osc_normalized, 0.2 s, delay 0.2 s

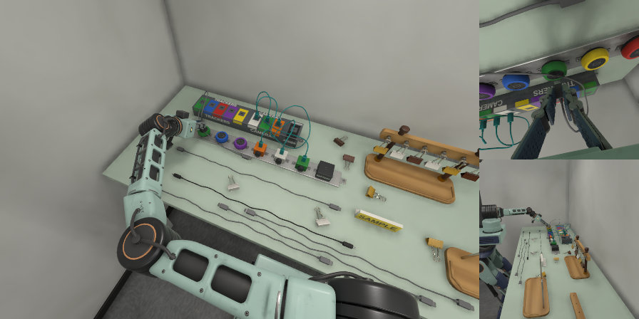R 512 558 83, 76 -1 -65, 2 100 2, 15. Base. Camera -13 163 725, 53 22 -82, 38 -92 0

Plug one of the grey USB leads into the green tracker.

[0.000, 0.000, -0.036, 0.000, 0.000, 0.000, 1.00, 0.000, 0.000, 0.000]
